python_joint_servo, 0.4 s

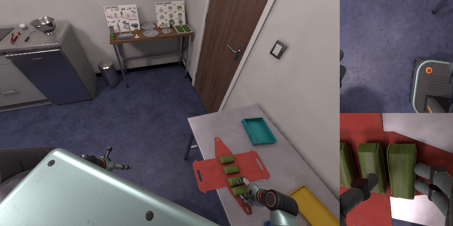R joints -20 15 105 25 -68 149, 367 -267 837, 27 18 -95, -79 -51 -33, 45, tips 0 -32 146, 12 31 147, -12 31 147. L joints -61 55 128 5 -45 145, 224 377 900, 37 6 -93, 8 -100 -3, 126, tips 0 75 146, 12 -74 147, -12 -74 146. Torso joints 870. Base. Camera 119 29 1624, 57 23 -79, 38 -92 0
right.servo_j([-0.348, 0.269, 1.827, 0.429, -1.184, 2.592])
right.gripper.move(0.045)
right.move_thumb(0.000, -0.032, 0.146)
right.move_index(0.012, 0.031, 0.147)
right.move_middle(-0.012, 0.031, 0.147)
left.servo_j([-1.071, 0.963, 2.231, 0.085, -0.782, 2.531])
left.gripper.move(0.126)
left.move_thumb(0.000, 0.075, 0.146)
left.move_index(0.012, -0.074, 0.147)
left.move_middle(-0.012, -0.074, 0.146)
torso.move(0.870)
base.move(0.000, 0.000, 0.000)

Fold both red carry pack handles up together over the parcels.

right.servo_j([-0.254, 0.185, 1.767, 0.364, -1.226, 2.563])
right.gripper.move(0.046)
left.move_middle(-0.012, -0.074, 0.147)
